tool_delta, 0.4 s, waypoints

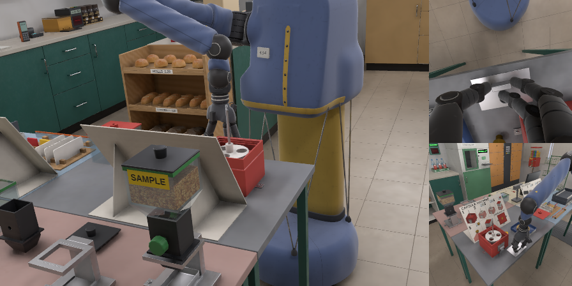R -27 624 1512, -4 100 -5, 75 0 -66, 24, tips 0 -29 176, 15 28 178, -15 6 177. Base. Camera 654, -3 36 93, 100 9 0

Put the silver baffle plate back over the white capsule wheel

R499501497500500502481t500511498i500491498m500495498 B500500500
